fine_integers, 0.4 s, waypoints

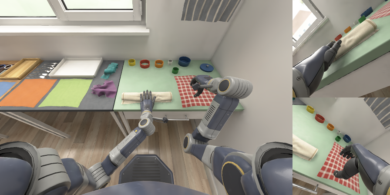R 482 -274 963, 21 0 -98, 98 0 21, 60, tips 15 9 124, 21 84 126, 4 84 125, -13 85 122, -28 87 109. L 488 -18 779, 50 0 -87, -87 -1 -50, 30, tips 56 -104 74, 27 -145 95, 4 -153 102, -18 -146 97, -40 -123 85. Base. Head 0 53. Camera 106 -1 1379, 61 0 -80, 0 -100 0
48225,-27417,96265,21103,21114,2203,5971,1518,929,12442,2123,8416,12590,394,8384,12545,-1288,8491,12185,-2768,8698,10944,48766,-1769,77941,-19326,19224,-5162,3011,5595,-10387,7430,2678,-14466,9518,438,-15331,10194,-1767,-14567,9660,-3979,-12264,8515,0,0,0,21,9187

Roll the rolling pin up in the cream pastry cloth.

48257,-27427,96247,21105,21116,2202,5940,1547,924,12440,2119,8437,12590,398,8396,12549,-1284,8511,12186,-2754,8661,10946,47348,-1721,77640,-19415,19286,-5105,2869,5508,-10386,7398,2587,-14134,9849,439,-15317,10198,-1766,-14446,9860,-3915,-12070,8751,7,1,1,29,9185
